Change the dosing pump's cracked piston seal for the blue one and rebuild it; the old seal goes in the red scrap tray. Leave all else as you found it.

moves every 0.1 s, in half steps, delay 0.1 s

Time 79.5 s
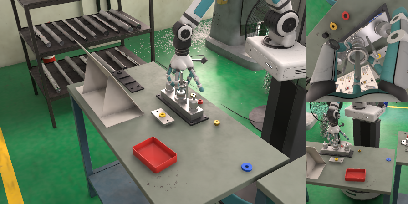C533 R525686572500600500413500450054t500466646i605466636m521529647r479529646l395466636e594550591

R502422501i494502504l504502503
R502398501i495502503
R503388503i493502504l501500501
R501390504l502500501
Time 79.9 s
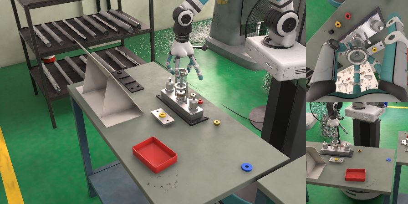C533 R525668572500600500413500450054t500466646i598468640m521529647r479529646l400468640e603545593

R500392502i494502503
R497398503i496501502l501500500
R476422512i496501502
R454454521
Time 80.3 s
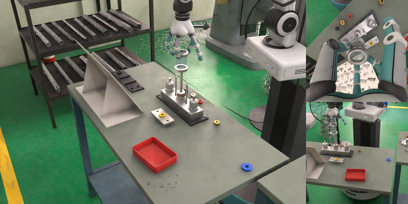C533 R524645572500600500413500450054t500466646i592470644m521529647r479529646l405469643e614541596

R429496529
R413526533
R414550535
R421562533
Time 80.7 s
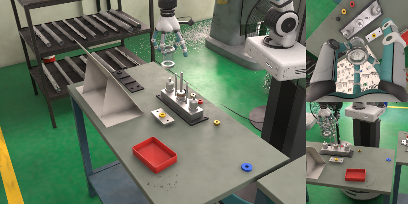C533 R507647578501600500413500450054t500466646i590471645m521529647r479529646l406469643e603545596

R431572529
R438578525
R446588523r508492496
R455594519
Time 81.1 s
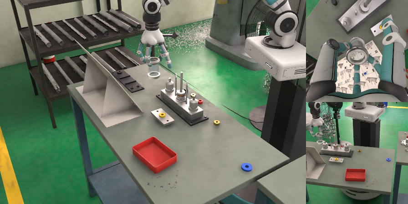C533 R492664584501600500413501450054t500466646i590471645m521529647r479529646l406469643e585555596

R466598514
R478600511
R489594507
R497580503
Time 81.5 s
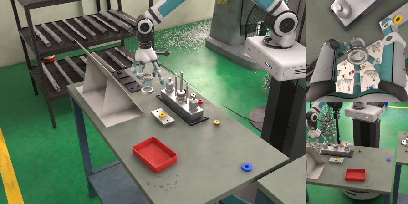C533 R485686587501600500413501450054t500466646i590471645m521529647r479529646l406469643e572567596

R500558502
R502536501
R502514501
hold
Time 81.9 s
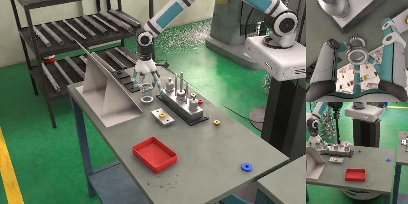C533 R485698587500600500413500450054t500466646i590471645m522529647r479529646l406469643e567574595

hold
hold
hold
R502496500
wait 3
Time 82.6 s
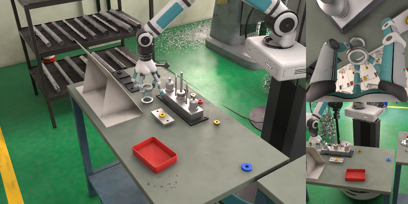C533 R485698587500600500413500450054t500466646i590471645m522529647r479529646l406469643e567574595

R500498502t500506498m495494498r504496498l497499498
Rt500501500m500499500r500499500l499500500
Rt500499500m500501500r500501500
Rm501501500r500501500
Rt500499500r500501500
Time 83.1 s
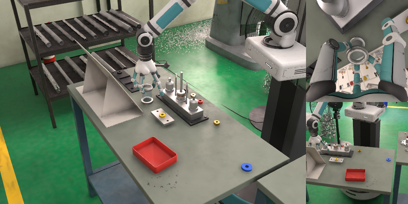C533 R485698587500600500413500450058t500464647i590471645m522531647r478530647l405469643e566574595

Ri501500499m501501500r499501500
Rt500495500i505498497m502503500r497504500l496499497
R502494500t500493500i513496492m503504500r496505500l490497493
R502472501i513496492r497504500l487496491
R504444501i513496491m501502499r499502500l487496490
R506418501492506502500i510497493l493498494
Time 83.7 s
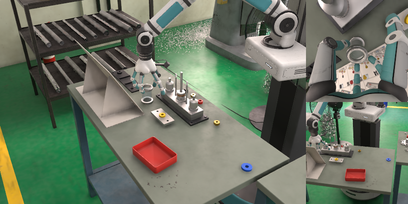C533 R485695587500600500413500450069t500458647i599468639m525534647r475535647l397467638e567573595

R512404499482512504500i508498494
R526402498472518504500i506498495l496499496
R541406492466522504500i504499496
R558420484462526505500i503499497l497499497
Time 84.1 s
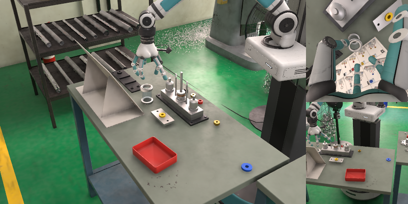C533 R487676586497599488409492458070t500457647i610465632m525535647r475535647l390465632e577562599

R573436477458528504500
R586454474457526500500
R594472470456524498500
R596492469460522497500
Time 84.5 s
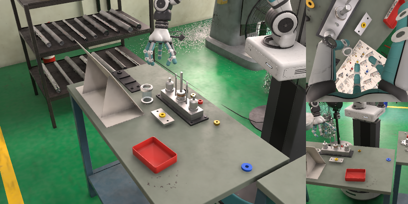C533 R502662580489591461404480482070t500457647i612464629m525535646r475535647l387464629e595549603

R594506470466518496500
R576514474474510496500
R553516481485506497500
R529512493
